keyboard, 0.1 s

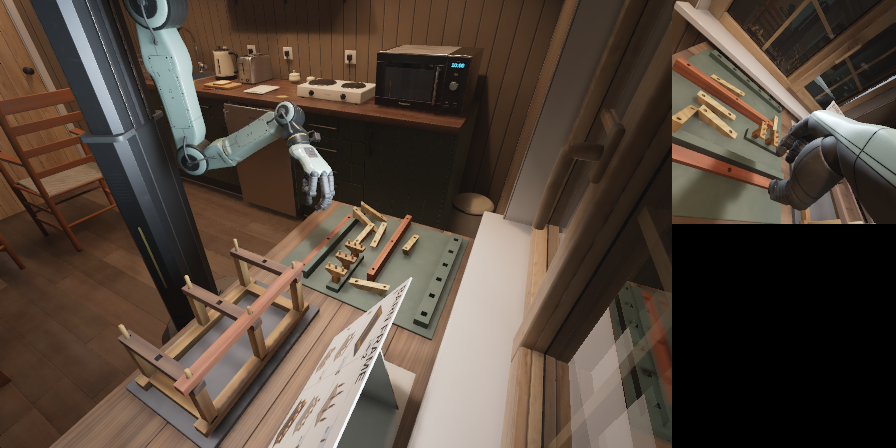R -68 480 800, -11 96 -26, 66 -13 -74, 38, tips 19 27 148, 31 85 150, 8 85 150, -14 48 79. Base. Camera 594, -1 57 82, 100 2 0

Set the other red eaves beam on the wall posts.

> d2 f19 w7
